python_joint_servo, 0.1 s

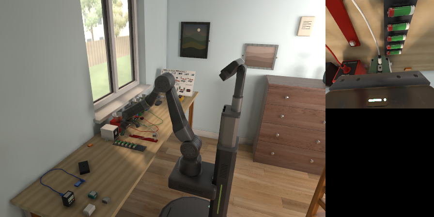R joints 0 31 94 0 31 0, 597 -67 57, 41 0 -91, 0 100 0, 10. Torso joints 335. Base. Camera -171 1144 870, 32 -86 -40, -94 -35 1
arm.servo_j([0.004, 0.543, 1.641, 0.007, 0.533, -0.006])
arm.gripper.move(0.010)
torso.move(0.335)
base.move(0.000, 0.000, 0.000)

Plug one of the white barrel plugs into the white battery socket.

arm.servo_j([0.005, 0.546, 1.634, 0.007, 0.537, -0.007])
arm.gripper.move(0.000)
